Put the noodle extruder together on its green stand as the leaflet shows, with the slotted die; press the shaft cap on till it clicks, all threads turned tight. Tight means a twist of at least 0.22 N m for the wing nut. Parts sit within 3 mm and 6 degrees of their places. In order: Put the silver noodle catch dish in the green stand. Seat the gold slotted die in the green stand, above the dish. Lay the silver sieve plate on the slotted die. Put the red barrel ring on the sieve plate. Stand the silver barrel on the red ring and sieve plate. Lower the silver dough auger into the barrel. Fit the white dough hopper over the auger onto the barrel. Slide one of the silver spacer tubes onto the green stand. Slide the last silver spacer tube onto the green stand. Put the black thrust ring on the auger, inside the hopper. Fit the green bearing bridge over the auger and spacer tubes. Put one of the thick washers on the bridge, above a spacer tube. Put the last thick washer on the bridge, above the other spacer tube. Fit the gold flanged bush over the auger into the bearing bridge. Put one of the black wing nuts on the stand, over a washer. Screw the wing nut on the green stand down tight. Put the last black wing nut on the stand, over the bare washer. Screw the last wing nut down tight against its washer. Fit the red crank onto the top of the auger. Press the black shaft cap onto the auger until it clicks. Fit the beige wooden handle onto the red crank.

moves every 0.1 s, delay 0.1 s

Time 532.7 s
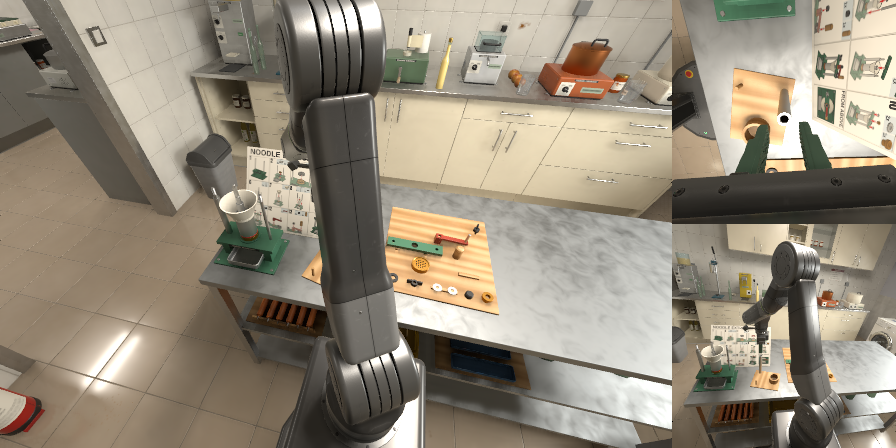C545 R497646399500600500520500598032e502524331 E513545

R501504499
hold
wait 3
R500499499
hold
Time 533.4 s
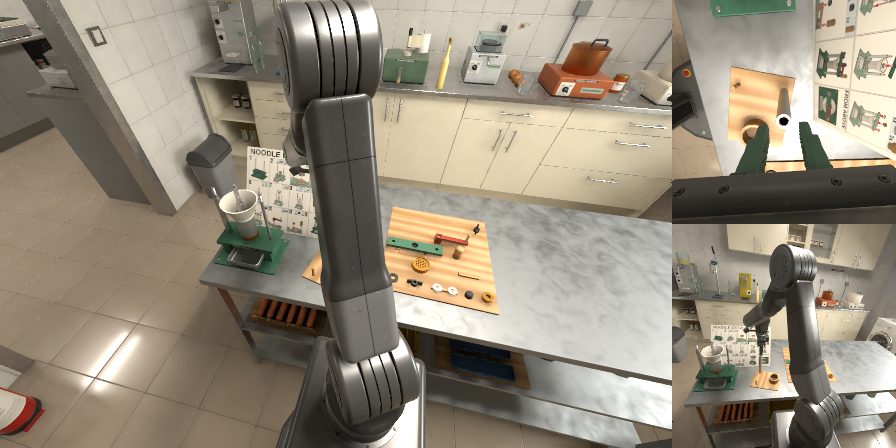C545 R497647399500600500521500598032e501525332 E513545

hold
hold
R500508499
R500518499
R500525499
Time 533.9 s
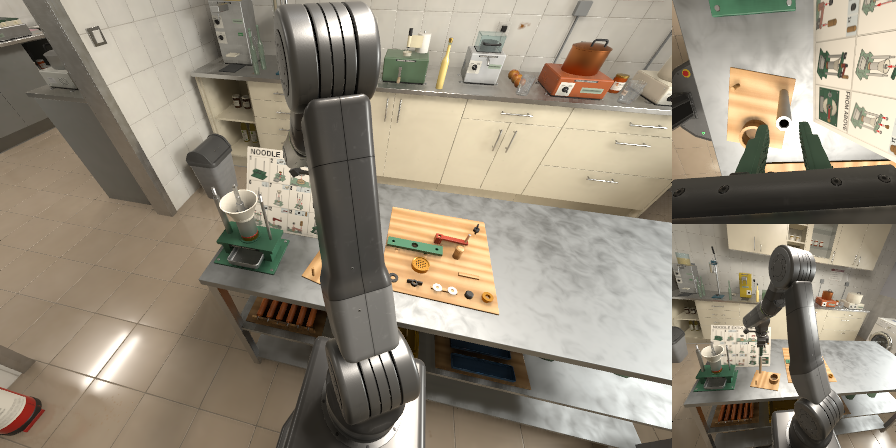C545 R497651399500600500521500598032e501526335 E513545

R501528499
R501526499500500501500
R500520498
R500511498
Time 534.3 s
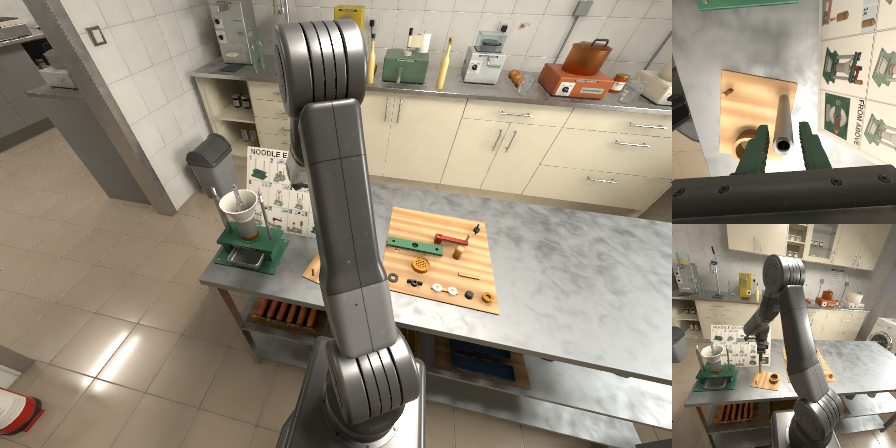C545 R497662399500600499521501598032e498531342 E513545

hold
hold
R501499499500500500468
R501499499
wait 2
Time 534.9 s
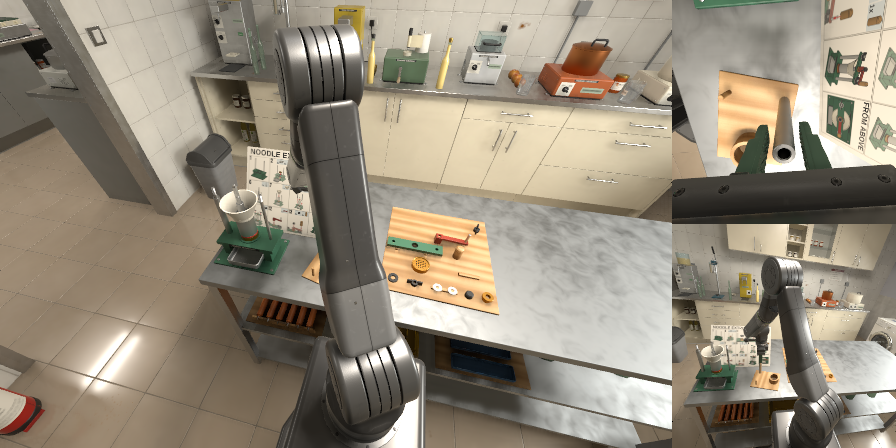C545 R497663399500600500521501598032e498531342 E513545

hold
hold
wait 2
R501488499
R500476499
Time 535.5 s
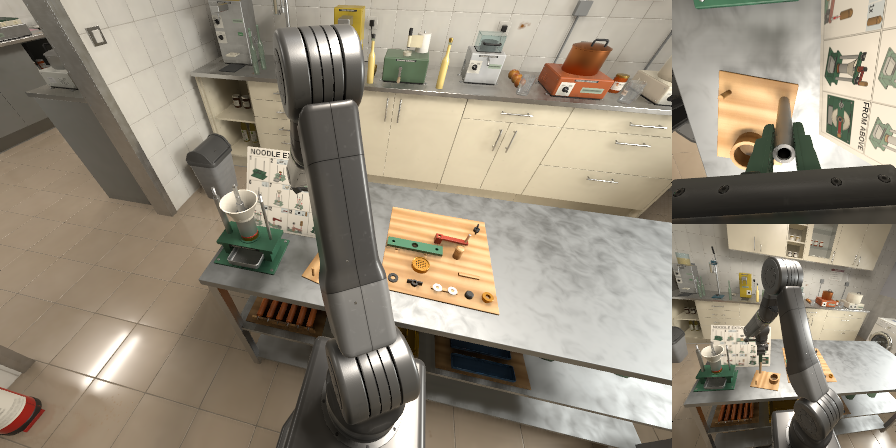C545 R497663399500600499521501598019e499530341 E513545

R499462499
R497454499
R487451499
R476453500
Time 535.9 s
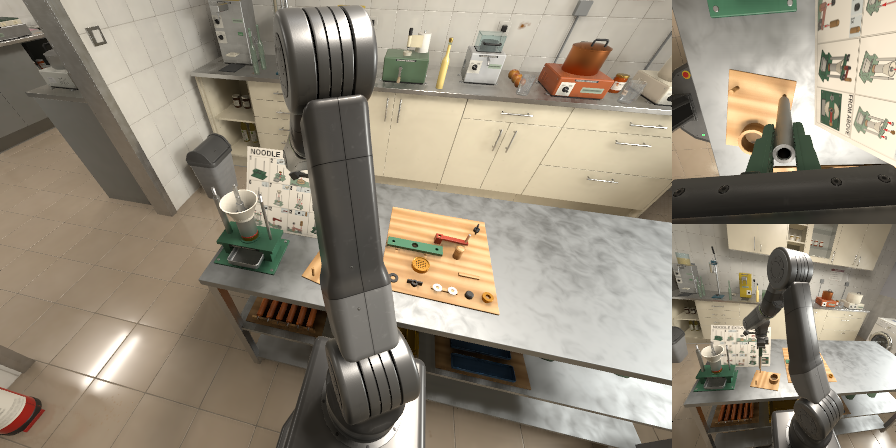C545 R496646399500600500521500598019e501523330 E513545

R465452501
R460451502500501500500
R457451501
R457451501
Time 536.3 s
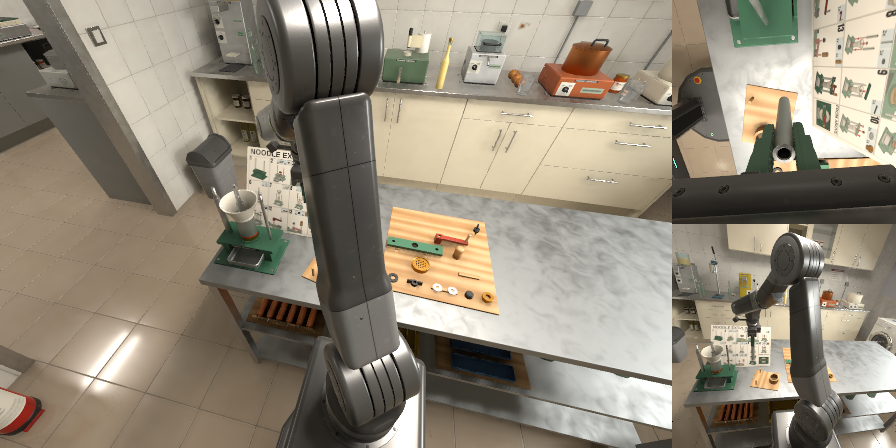C545 R480625400500600500521500598019e499520321 E513545

R457450501
R458451502
R459452501500501500500
R462455501
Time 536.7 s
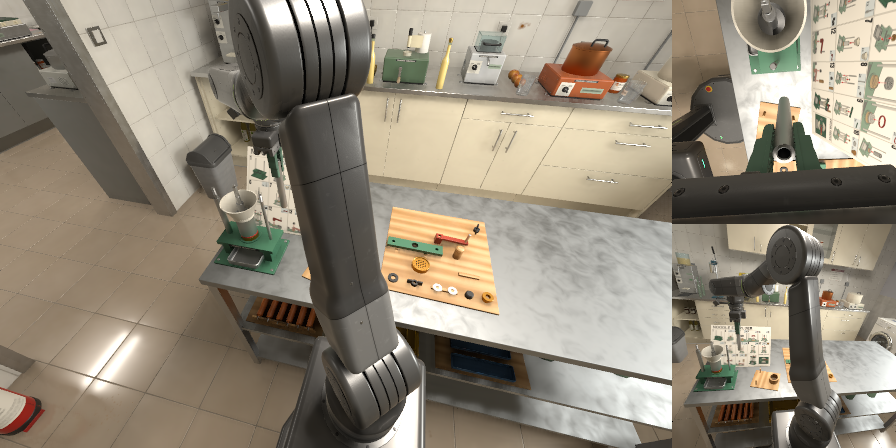C545 R461603401500600500522500598019e494520318 E513545

R471465501
R481477500
R491488499
R498496499
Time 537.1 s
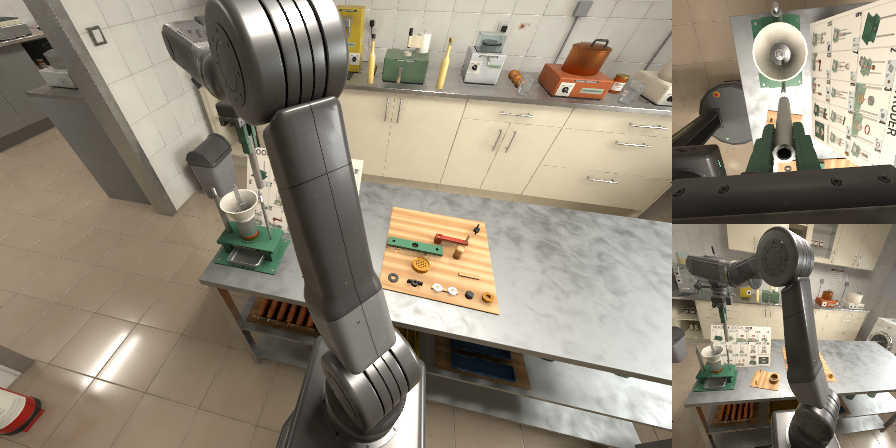C545 R450590401501600500522500597019e491521319 E513545

hold
hold
hold
hold
R501508499
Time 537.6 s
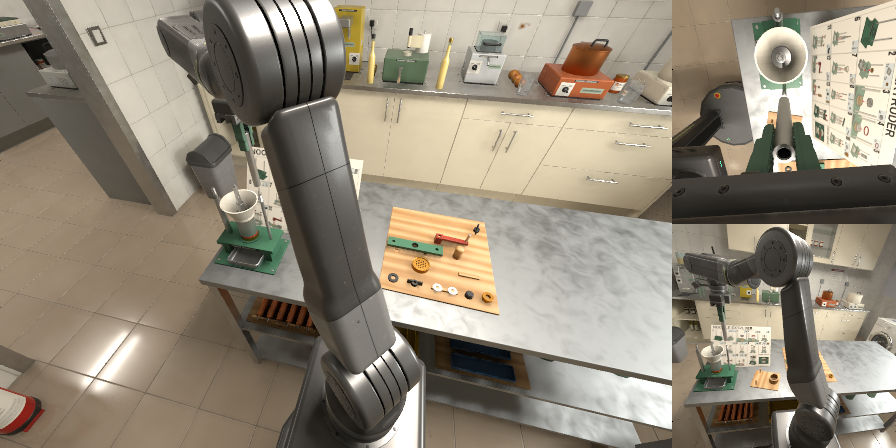C545 R449590401500600500522500597019e490521319 E513545

R501517499
R501518499
R501514499
R501511498
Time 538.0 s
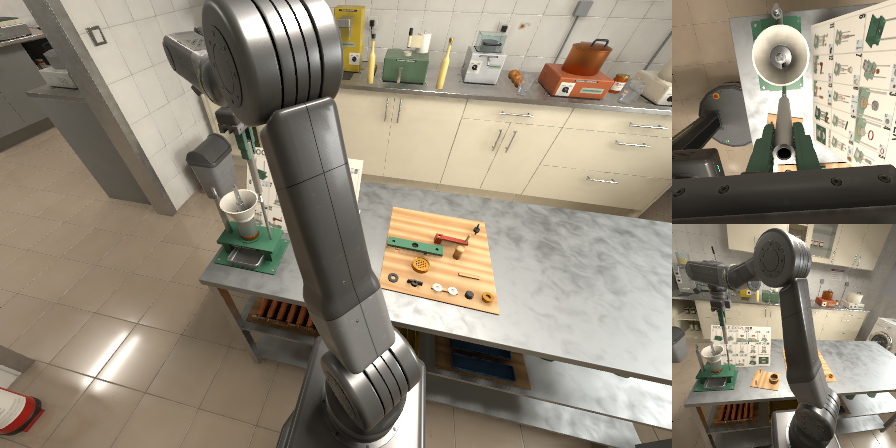C545 R449597401500600500522500597019e490522320 E513545

R501509498
hold
hold
R501499499
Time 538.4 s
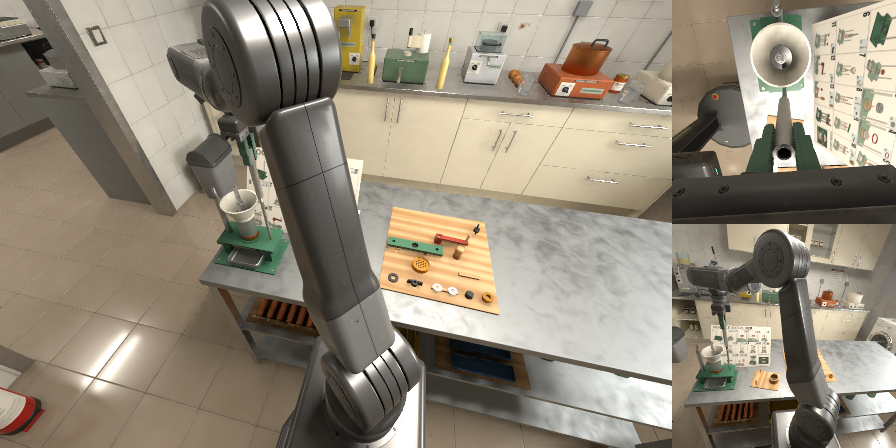C545 R449600401500600500522500597019e490522320 E513545

R501499499
R501501499
R501509499
R501520499
R501529499
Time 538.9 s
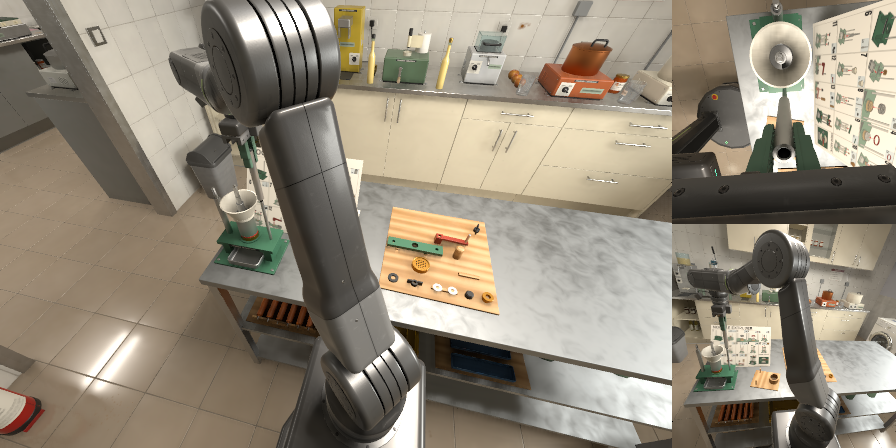C545 R449605401500600500522500597019e489522321 E513545

R501535499
R501538499500500501500
R501537499
R501537498
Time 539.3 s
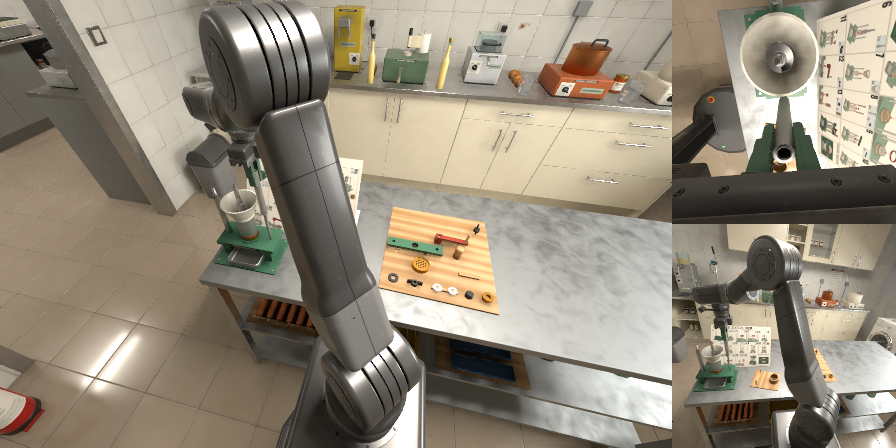C545 R449621401500600500522500597018e486525325 E513545

R501537498
R501537499
R501536499
R501531499
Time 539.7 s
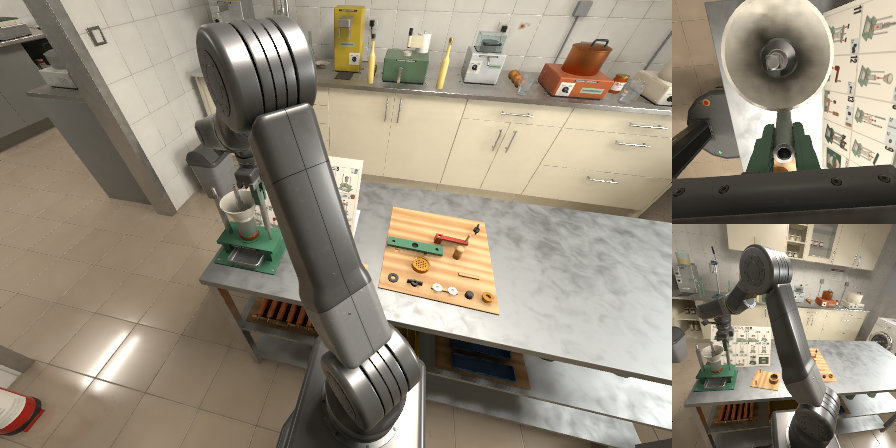C545 R449638401500600500522500597018e482529330 E513545

R500524498
R501517498
R501510499
R501505499
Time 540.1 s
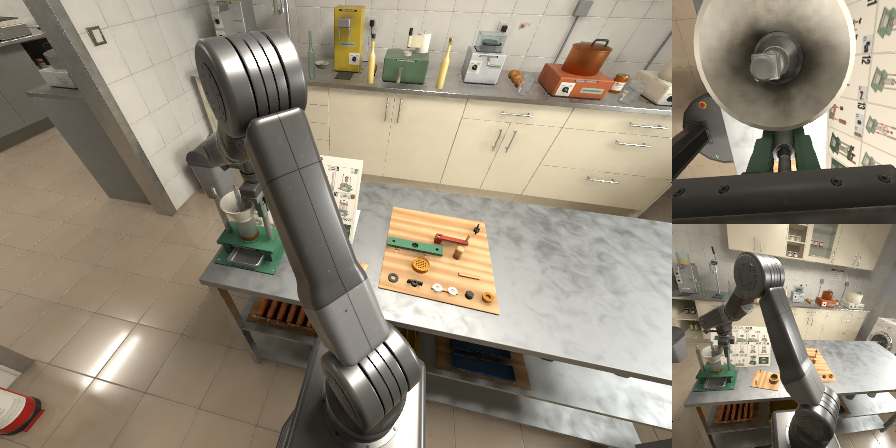C545 R449646401500600500522500597018e480532333 E513545

hold
hold
R501499499
hold
hold
hold
R501499499500500500510
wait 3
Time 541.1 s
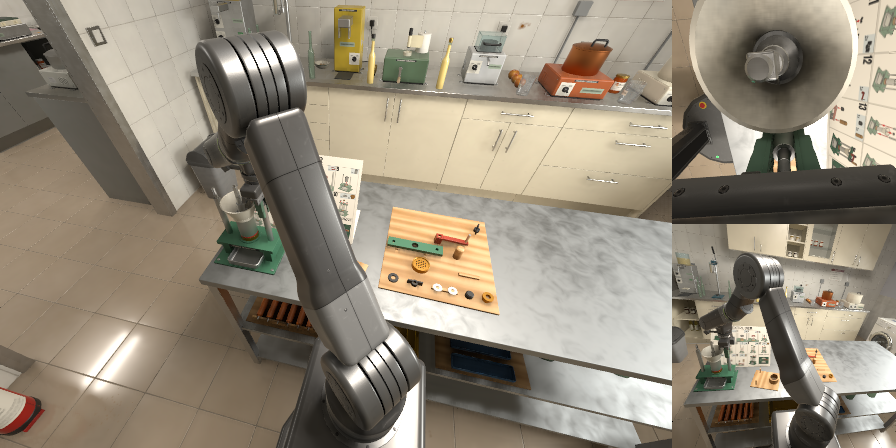C545 R449646401500600500522500597020e480532334 E513545

hold
hold
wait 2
R500490499
R500479499
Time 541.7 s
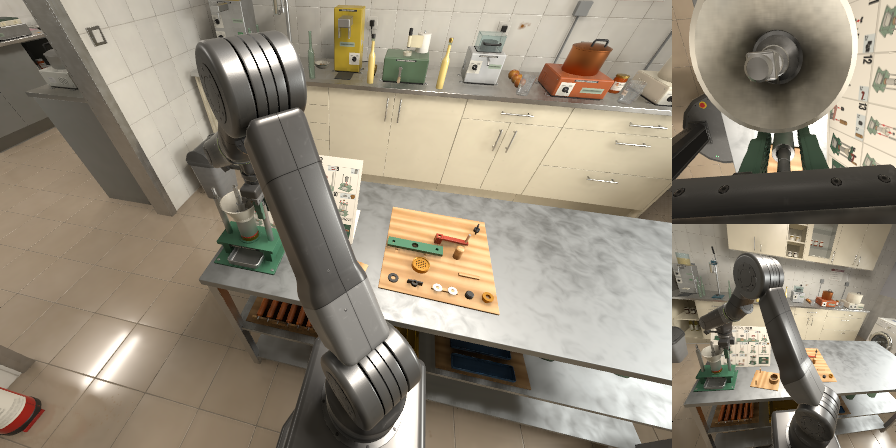C545 R449645401500600500522500597028e480531333 E513545

R501465498
R501456498
R503453498
R505456498
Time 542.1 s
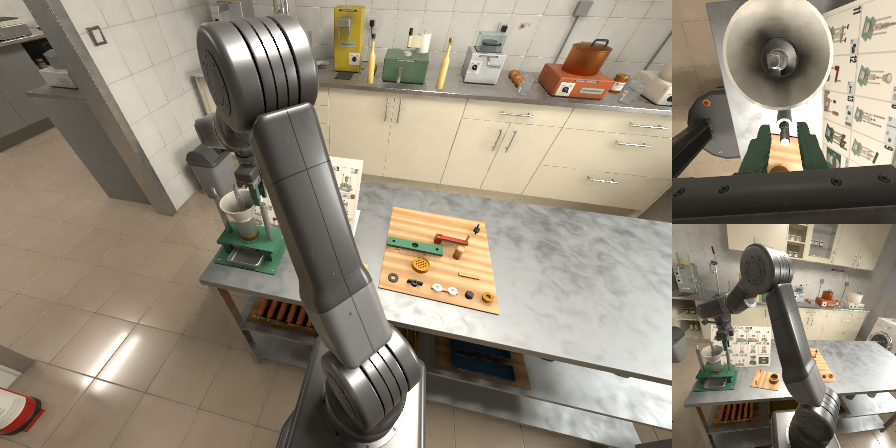C545 R450628401500600500522500597028e485526327 E513545

R513467496
R522481493500500500517
R535499490
R545513487500501500500
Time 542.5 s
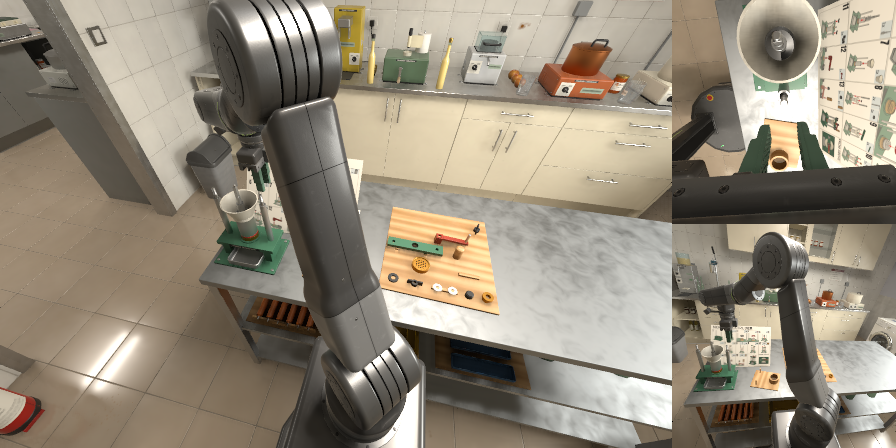C545 R459619399499600500522500597028e492522321 E513545

R551522486
R554526485
R555528484
R555528484
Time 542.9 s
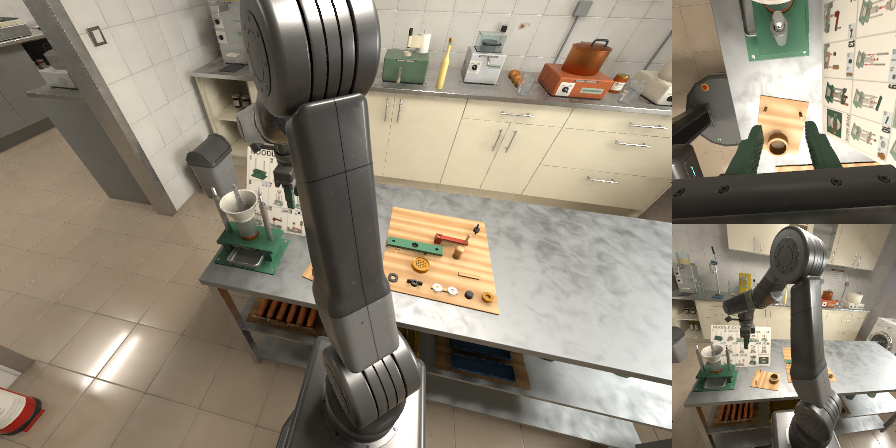C545 R481631392499600500523500597045e500519319 E513545

R555528484500501499500
R555528484
R554527484
R554527484
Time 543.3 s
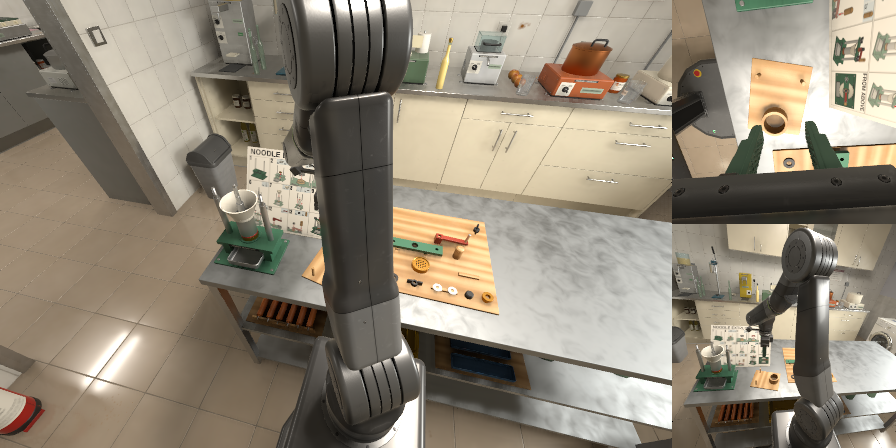C545 R505643386499600500524500597045e507519320 E513545

R555528485
R555528485500501499500
R555528485
R554528485
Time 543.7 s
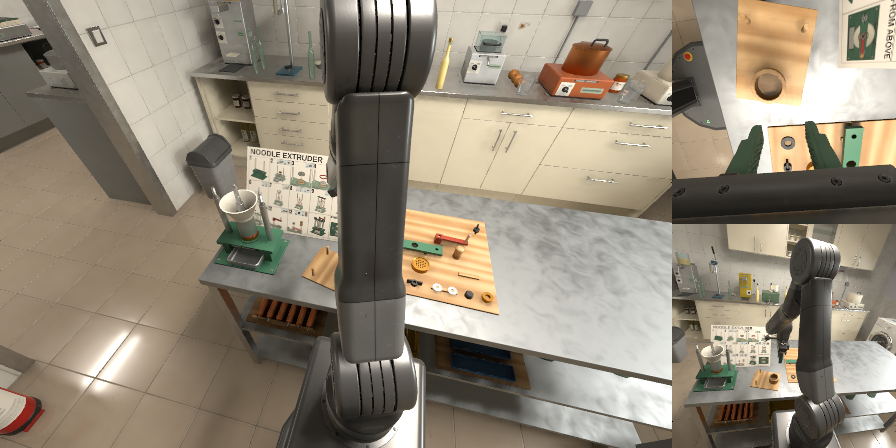C545 R529655379499600500525500597045e515521328 E513545

R549528486501501500500
R542529488
R532534491
R522538494
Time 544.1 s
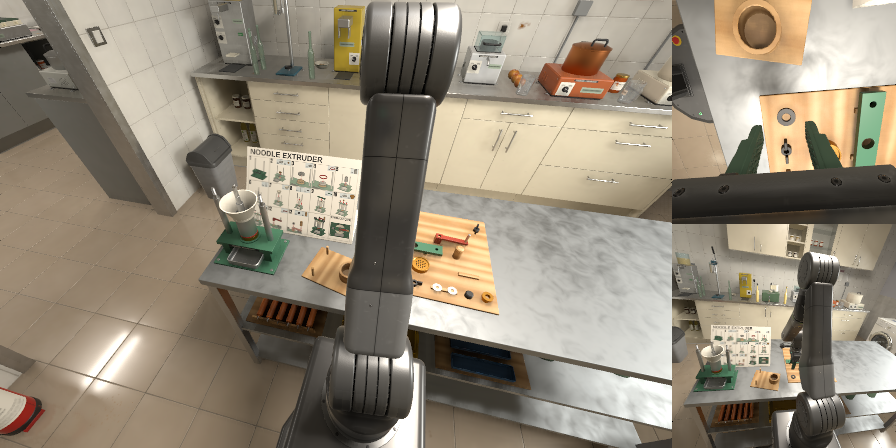C545 R547669374499600500526500597045e526527339 E513545

R512534497
R504525498500500499500
R500513499
hold
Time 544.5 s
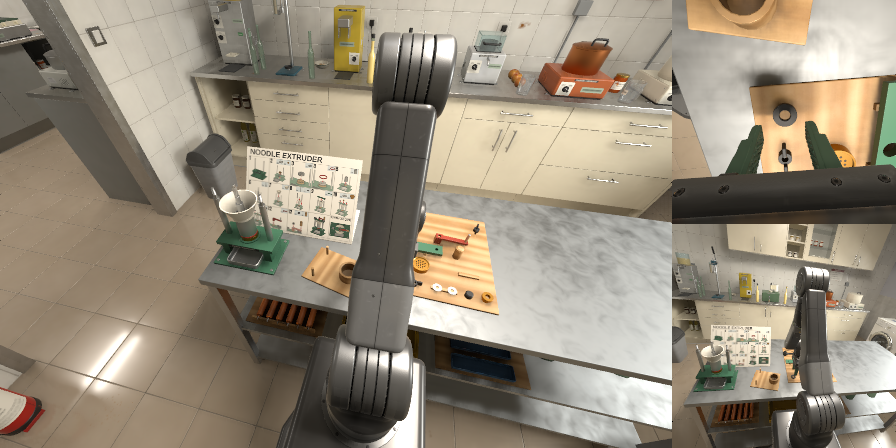C545 R550681373499600500526500597045e529535349 E513545

hold
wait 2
R500500499
R500506499
R500516499
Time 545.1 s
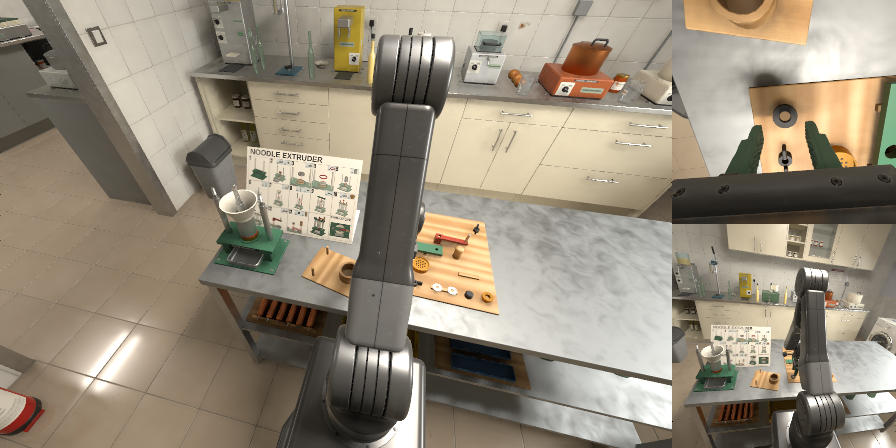C545 R550681373500600500526500597045e529536350 E513545

R500523500
R500525500
R500519500
hold
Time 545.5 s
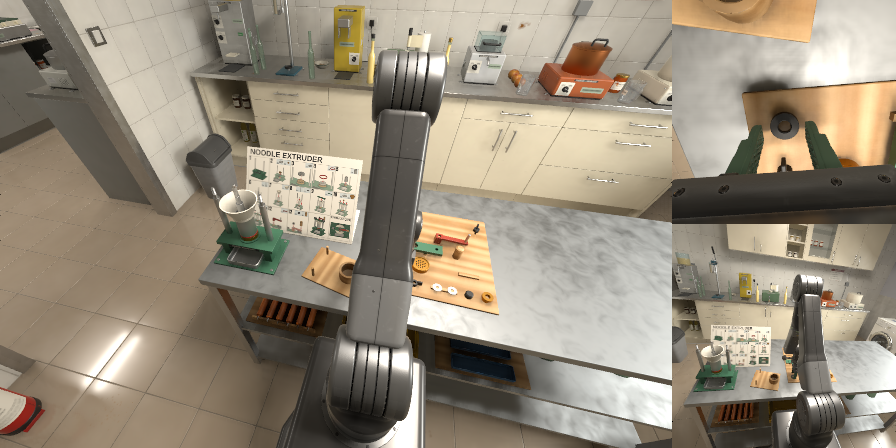C545 R550691373500600500526500597045e531543358 E513545

R500501499
hold
R500500499500500500484
hold
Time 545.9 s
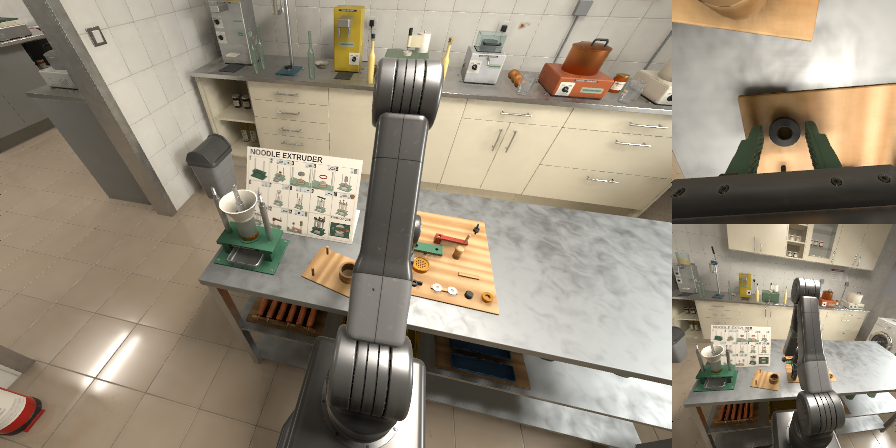C545 R550692373500600500526500597045e531544359 E513545

hold
hold
hold
hold
hold
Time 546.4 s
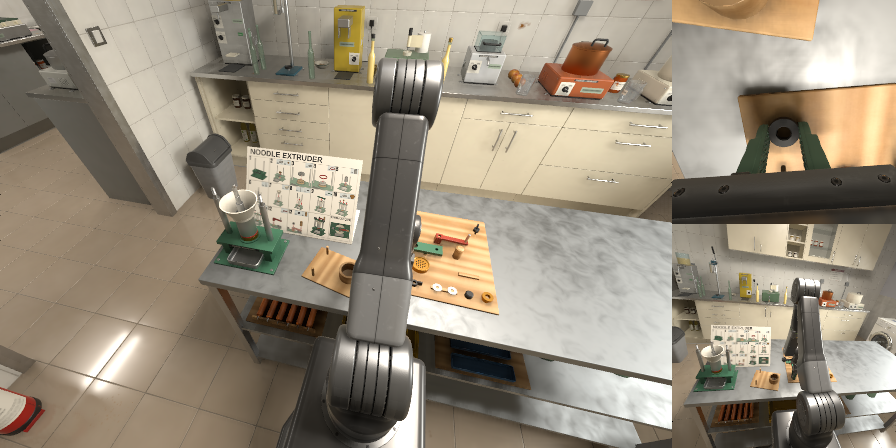C545 R550692373500600500526500597031e531544359 E513545

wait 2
R499489500
R497478500
R490468501
R481462504
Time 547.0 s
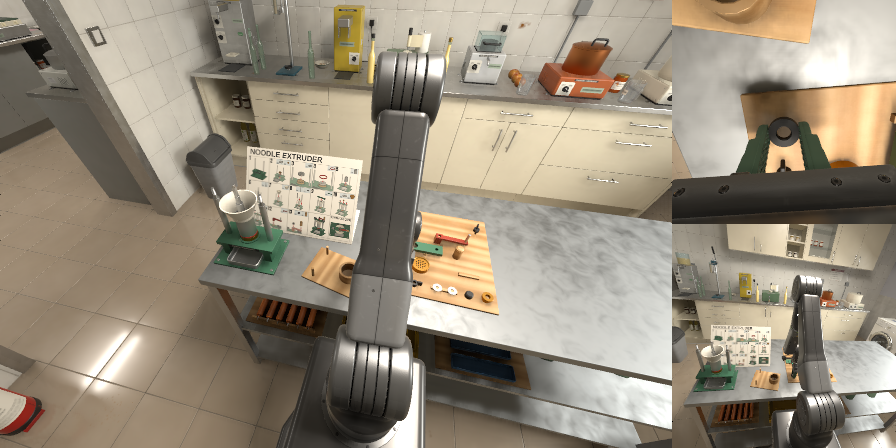C545 R549686373500600500526500597031e528537352 E513545

R470457507
R462456509
R458455510
R458455511
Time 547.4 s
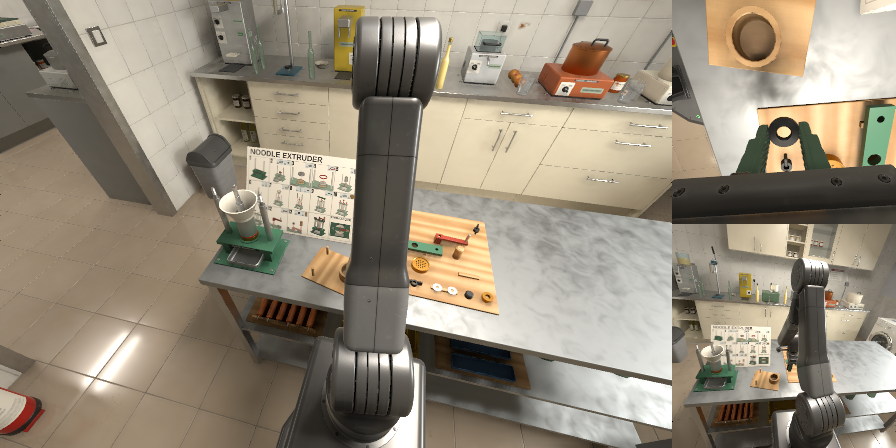C545 R536667377500600500526500597031e517525336 E513545

R458455511
R458455511500499501500
R457456511
R455458511
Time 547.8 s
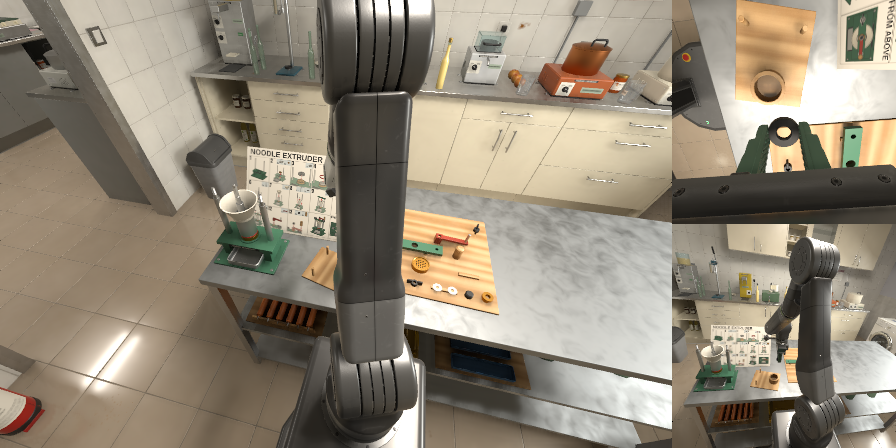C545 R517647382500600501525499597031e510518320 E513545

R453461512
R452464513
R450467514
R448469514499499500500
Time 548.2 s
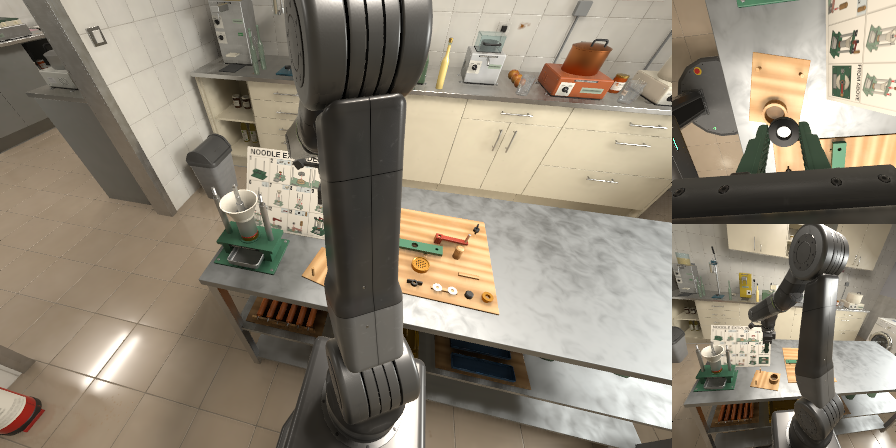C545 R497631388500600501525499597031e505516314 E513545

R446473514
R444476515
R444480515
R443483515
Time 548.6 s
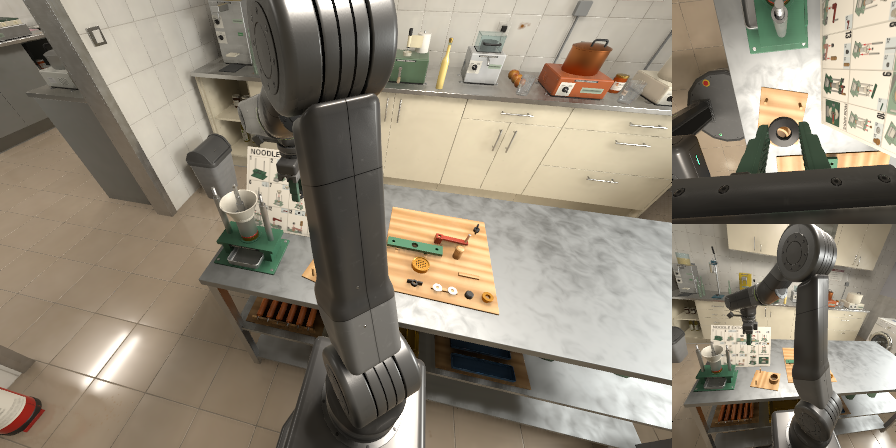C545 R473619394501600500524500597031e497519317 E513545

R442486515500499501500
R442489515
R444492514
R448494513
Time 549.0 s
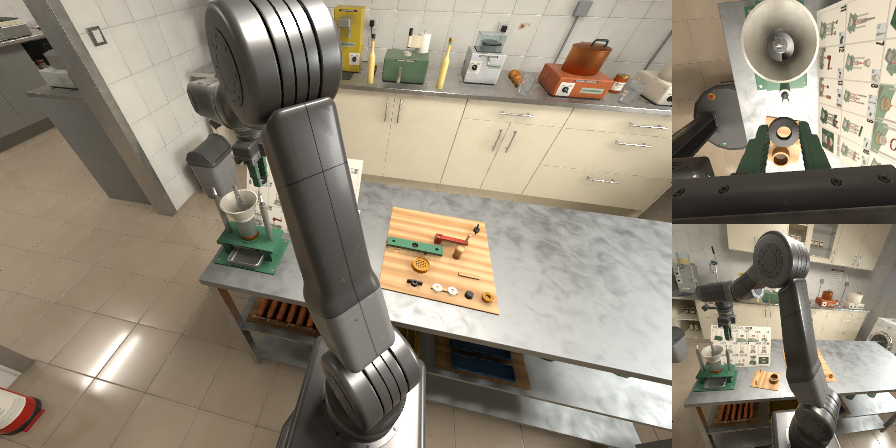C545 R447614401501600499523500597031e485525324 E513545

R460495510
R474496506
R488498502
hold
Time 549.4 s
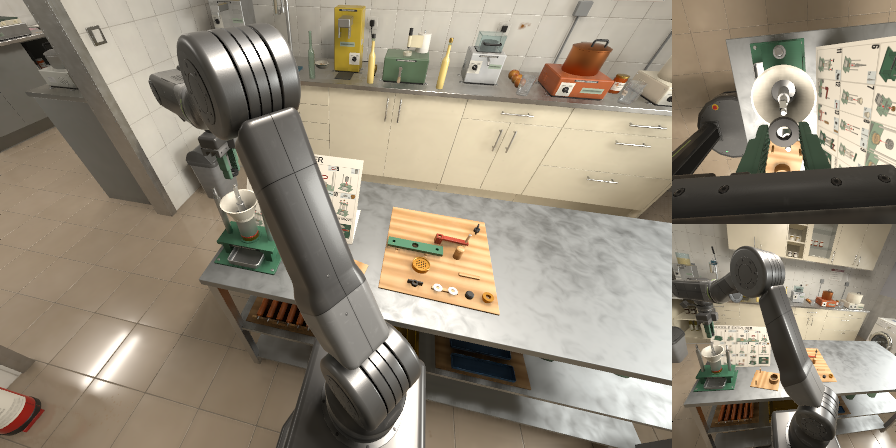C545 R432612405500600499523500597031e478530328 E513545

hold
hold
hold
hold
R501506499
